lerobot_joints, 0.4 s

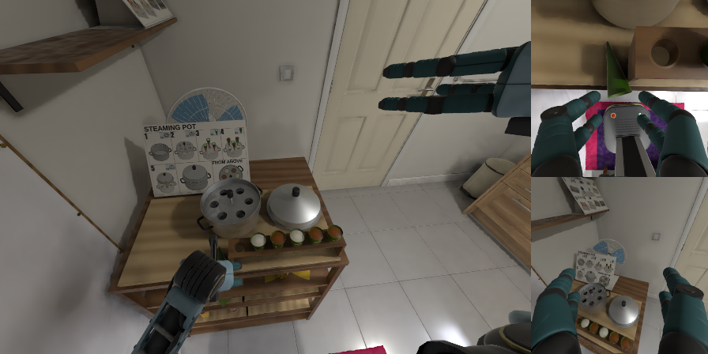R joints 30 67 40 142 -90 91 -57, 369 -280 564, 91 30 -29, 30 -95 -3, 112, tips 19 -66 131, 19 66 131, -19 66 131, -19 -66 131. L joints -1 11 -41 128 -5 -104 127, 358 64 78, 33 -3 -94, -6 -100 1, 49, tips 18 33 131, 19 -33 131, -19 -33 131, -19 33 131. Torso joints 802. Base. Camera 133 -17 652, 72 -13 -69, -18 -98 0
{"right_j1.pos": 29.9, "right_j2.pos": 66.5, "right_j3.pos": 40.2, "right_j4.pos": 142.4, "right_j5.pos": -90.2, "right_j6.pos": 90.5, "right_j7.pos": -57.1, "right_grip.pos": 100, "right_thumb_x.pos": 18.6, "right_thumb_y.pos": -65.9, "right_thumb_z.pos": 131.1, "right_index_x.pos": 18.6, "right_index_y.pos": 65.7, "right_index_z.pos": 131.2, "right_middle_x.pos": -18.6, "right_middle_y.pos": 65.7, "right_middle_z.pos": 131.2, "right_ring_x.pos": -18.6, "right_ring_y.pos": -65.7, "right_ring_z.pos": 131.2, "left_j1.pos": -1.4, "left_j2.pos": 10.5, "left_j3.pos": -40.8, "left_j4.pos": 127.5, "left_j5.pos": -4.8, "left_j6.pos": -103.7, "left_j7.pos": 127.3, "left_grip.pos": 44, "left_thumb_x.pos": 18.5, "left_thumb_y.pos": 32.6, "left_thumb_z.pos": 131.3, "left_index_x.pos": 18.6, "left_index_y.pos": -32.6, "left_index_z.pos": 130.8, "left_middle_x.pos": -18.6, "left_middle_y.pos": -32.6, "left_middle_z.pos": 131.1, "left_ring_x.pos": -18.6, "left_ring_y.pos": 33.1, "left_ring_z.pos": 131.0, "t1.pos": 801.8, "forward.pos": 0.0, "left.pos": 0.0, "turn_left.pos": 0.0}

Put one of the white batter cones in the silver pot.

{"right_j1.pos": 29.8, "right_j2.pos": 66.4, "right_j3.pos": 40.3, "right_j4.pos": 142.4, "right_j5.pos": -90.2, "right_j6.pos": 90.6, "right_j7.pos": -57.1, "right_grip.pos": 100, "right_thumb_x.pos": 18.6, "right_thumb_y.pos": -65.8, "right_thumb_z.pos": 131.2, "right_index_x.pos": 18.6, "right_index_y.pos": 65.7, "right_index_z.pos": 131.2, "right_middle_x.pos": -18.6, "right_middle_y.pos": 65.7, "right_middle_z.pos": 131.2, "right_ring_x.pos": -18.6, "right_ring_y.pos": -65.7, "right_ring_z.pos": 131.2, "left_j1.pos": -3.7, "left_j2.pos": 12.8, "left_j3.pos": -41.5, "left_j4.pos": 122.6, "left_j5.pos": -4.9, "left_j6.pos": -95.7, "left_j7.pos": 129.1, "left_grip.pos": 36, "left_thumb_x.pos": 18.5, "left_thumb_y.pos": 27.6, "left_thumb_z.pos": 131.3, "left_index_x.pos": 18.6, "left_index_y.pos": -27.6, "left_index_z.pos": 130.8, "left_middle_x.pos": -18.6, "left_middle_y.pos": -27.6, "left_middle_z.pos": 131.1, "left_ring_x.pos": -18.6, "left_ring_y.pos": 25.1, "left_ring_z.pos": 131.0, "t1.pos": 802.0, "forward.pos": 0.0, "left.pos": 0.1, "turn_left.pos": 0.0}
